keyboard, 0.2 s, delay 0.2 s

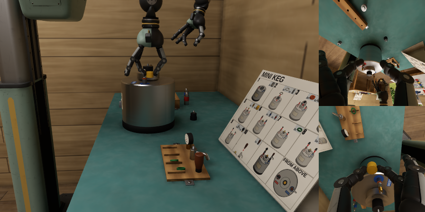R -33 129 892, -2 100 -1, -100 -2 -3, 20, tips 0 -19 145, 23 79 145, 0 18 146, -23 84 143. L 157 43 1299, -26 91 -32, 76 0 -65, 38, tips 0 29 145, 23 -102 129, 0 -27 147, -23 -103 129. Base. Camera 388, 0 28 96, 100 0 0

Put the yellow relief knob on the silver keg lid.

R> a3 r18 w43 e2 x15
